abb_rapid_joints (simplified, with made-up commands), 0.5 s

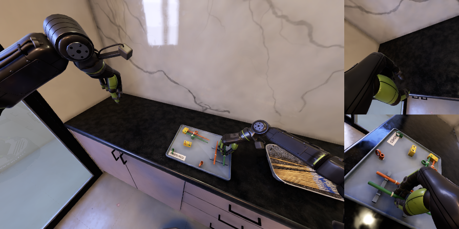R joints 45 65 -56 83 110 -64 -56, 448 -339 41, -15 8 -99, 49 87 0, 3, tips 15 38 124, 24 56 125, 6 56 125, -10 40 62, -21 39 56. L joints 104 40 -71 101 74 -97 57, 514 156 384, 0 0 -100, -100 0 0, 9, tips 15 -30 124, 16 -64 125, 6 -44 75, -10 -40 66, -22 -39 59. Torso joints 450. Base. Camera 109 -10 605, 78 -8 -62, -10 -100 0
T_ROB_R: MoveAbsJ [45.1,65.4,-55.7,83.0,110.2,-64.2,-55.8], v10, fine, tool0;
T_ROB_R: g_MoveTo 3.2;
T_ROB_R: Set_thumb [15.2,37.6,124.1];
T_ROB_R: Set_index [24.1,56.0,125.5];
T_ROB_R: Set_middle [6.4,55.7,125.4];
T_ROB_R: Set_ring [-9.8,39.8,61.6];
T_ROB_R: Set_little [-20.6,39.2,55.6];
T_ROB_L: MoveAbsJ [104.0,39.5,-70.6,100.8,73.5,-97.3,57.2], v10, fine, tool0;
T_ROB_L: g_MoveTo 9.2;
T_ROB_L: Set_thumb [14.8,-29.5,123.9];
T_ROB_L: Set_index [15.5,-63.9,125.1];
T_ROB_L: Set_middle [6.2,-43.6,74.7];
T_ROB_L: Set_ring [-9.7,-40.0,66.2];
T_ROB_L: Set_little [-21.7,-39.2,59.3];
Set_torso [449.8];
Set_base [0.0,0.0,0.0];

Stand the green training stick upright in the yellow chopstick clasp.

T_ROB_R: MoveAbsJ [45.7,65.9,-55.3,83.5,110.3,-65.1,-55.1], v20, fine, tool0;
T_ROB_R: g_MoveTo 0.0;
T_ROB_R: Set_thumb [16.2,48.5,120.8];
T_ROB_R: Set_index [22.9,49.9,123.5];
T_ROB_R: Set_middle [5.5,49.5,123.2];
T_ROB_R: Set_ring [-9.7,40.7,57.1];
T_ROB_R: Set_little [-21.1,40.2,52.5];
T_ROB_L: g_MoveTo 9.0;
T_ROB_L: Set_index [15.3,-64.5,125.2];
T_ROB_L: Set_middle [6.2,-43.5,74.7];
T_ROB_L: Set_ring [-9.7,-40.0,65.4];
T_ROB_L: Set_little [-21.5,-39.2,59.1];
